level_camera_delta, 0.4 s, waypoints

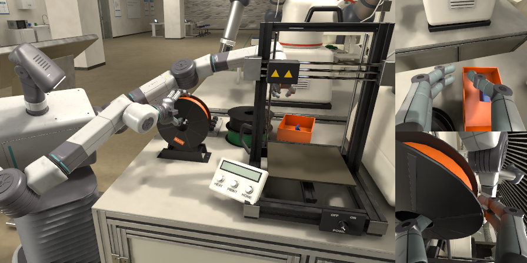R -50 318 1013, 54 8 84, 1 -100 8, 65, tips 0 -45 145, 12 38 147, -12 37 147. L 389 351 1276, 34 67 66, 89 0 -46, 22, tips 0 20 145, 12 -19 146, -12 -19 147. Camera 529, 0 39 92, 100 0 0

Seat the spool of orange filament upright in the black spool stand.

R500504500500500500485t500532493i500476495m500477495 L500500500t500500500i500500500m500500499
